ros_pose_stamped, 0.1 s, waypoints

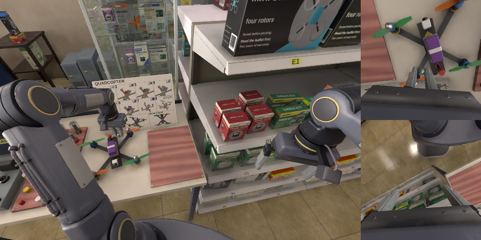R 307 -204 305, 0 0 -100, 0 100 0, 110. L 453 419 109, 0 -1 -100, -21 98 -1, 18. Base. Camera 50 19 701, 68 16 -72, 23 -97 0
right_pose: {position: {x: 0.3069, y: -0.2044, z: 0.3048}, orientation: {x: 0.000, y: -1.000, z: 0.000, w: 0.001}}
right_gripper: {position: 0.1100}
left_pose: {position: {x: 0.4527, y: 0.4187, z: 0.1089}, orientation: {x: -0.108, y: 0.994, z: -0.003, w: 0.001}}
left_gripper: {position: 0.0175}
base: {forward: 0.0000, left: 0.0000, turn_left: 0.000}

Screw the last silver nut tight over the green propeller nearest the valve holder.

right_pose: {position: {x: 0.3069, y: -0.2049, z: 0.3047}, orientation: {x: 0.000, y: -1.000, z: 0.000, w: 0.001}}
left_pose: {position: {x: 0.4324, y: 0.5064, z: 0.1189}, orientation: {x: -0.277, y: 0.961, z: 0.001, w: 0.000}}
left_gripper: {position: 0.0000}
base: {forward: 0.0008, left: -0.0003, turn_left: 0.000}
